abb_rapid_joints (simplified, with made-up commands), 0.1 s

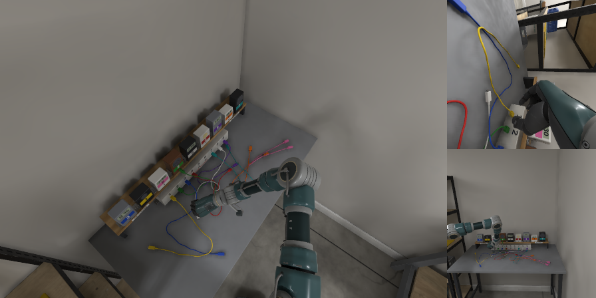R joints 35 99 -89 97 57 23 -34, 393 -518 108, 58 -38 -72, 57 82 2, 16, tips 15 25 124, 15 69 126, 7 43 74, -10 41 66, -22 39 60. Torso joints 813. Base. Camera 225 -185 1119, 7 -55 -83, -99 -13 0
MoveAbsJ [35.0,98.6,-89.3,97.3,57.4,22.7,-33.8], v10, fine, tool0;
g_MoveTo 16.2;
Set_thumb [15.5,24.9,124.1];
Set_index [15.3,68.8,125.6];
Set_middle [6.6,43.3,73.8];
Set_ring [-10.0,40.7,66.0];
Set_little [-21.6,39.0,59.8];
Set_torso [812.8];
Set_base [0.0,0.0,0.0];

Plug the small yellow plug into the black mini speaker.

MoveAbsJ [34.7,98.1,-88.6,97.1,55.9,22.4,-32.7], v30, fine, tool0;
g_MoveTo 15.7;
Set_thumb [16.1,24.8,124.1];
Set_index [14.7,68.4,125.8];
Set_middle [6.5,43.4,74.1];
Set_ring [-10.0,40.8,65.8];
Set_little [-21.4,39.0,59.8];
Set_base [0.1,0.3,0.0];
